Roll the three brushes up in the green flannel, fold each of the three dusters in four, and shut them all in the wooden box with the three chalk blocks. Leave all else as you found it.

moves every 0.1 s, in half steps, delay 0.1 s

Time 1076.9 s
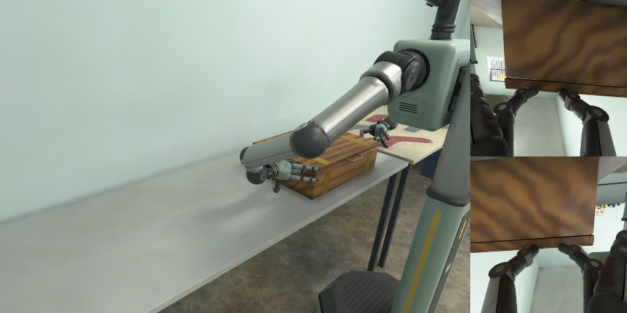C525 R669640623423514438563500422031t500474645i523602629m500523647r477603629e761579620 L565639537576515563436501577032t500526645i523397629m500476647r477398630e552578447

Rm500504501 Lm500492502
R496500494 L516498508
R496502494 L516498508502500500500t500501501
Rm500505501 L516500508
R496502494502498502500
R496504494 L516502506t500502501
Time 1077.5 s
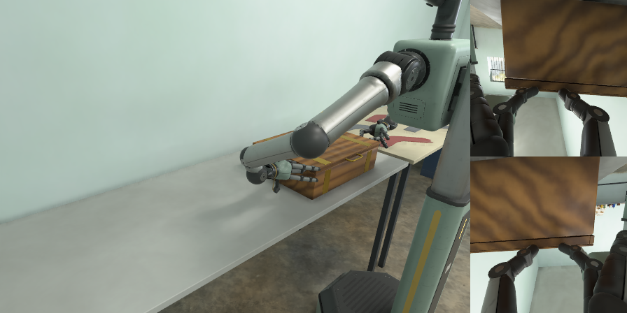C525 R669640623423514437563500423033t500474645i523602629m500524647r477603629e761579620 L565639537576514563436500577032t500525645i523397629m500476647r477398630e552578447

L516502506502500500500
R498504494 L516504506
hold
hold
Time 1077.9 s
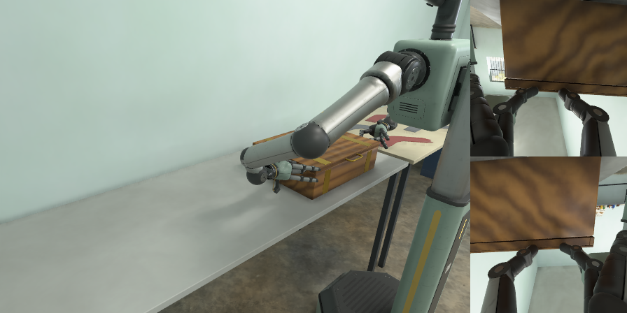C525 R669641623423514437563501423035t500473645i523602629m500526647r477603629e760579620 L565640537576514564436499577033t500526645i523397629m500476646r477398630e552579447

R496502494m500502500 L516504508t500502501
hold
Rt500497500m500501500
hold
Rt500502499m500497499r500499501
Rt500507499i500498502m500491498r500496504 Lt500503501
R498500494t500511497i500494505m500486496r500494505
Rt500511497i500492506m500485496r500494505
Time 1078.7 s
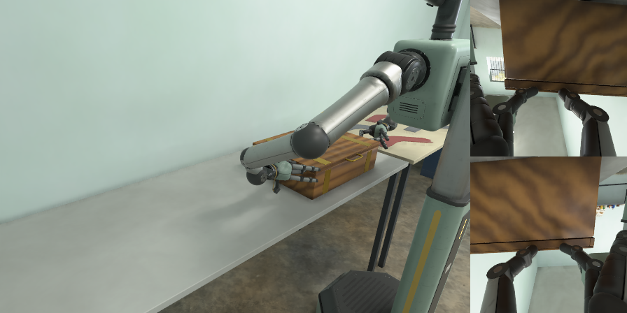C525 R669641623423514437563501423030t500474644i523602630m500522645r477601630e760580620 L565640537576514564436499577033t500526645i523397629m500475647r477398630e552579447

R504500496t500498501i500502498m500505502r500503498 L512502504
R512498502 L506500498
R518494510t500490503m500512503 L500494492t500504500m500492502
R520490512t500494501 L492490486
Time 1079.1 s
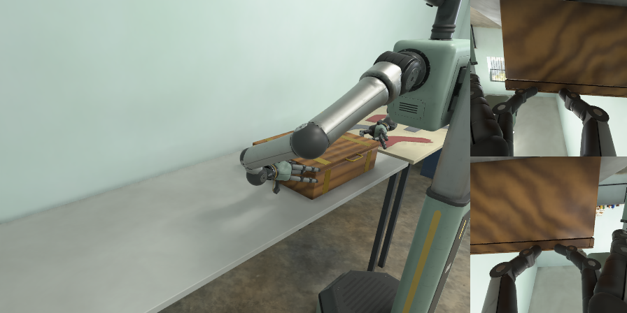C525 R670641623424514437564501423028t500476644i523601631m500521646r477601630e760578621 L565640537576514563436499577038t500528646i523397629m500472648r477398630e552578447

R522486510t500497500m500504500 L488486482m500498499
R522484508t500496500m500505500 L486484478t500502499m500501498
R522482508t500497500m500503500 L488482476t500502499m500502498
R522480506t500494500m500506500 L490482478t500505500m500498499
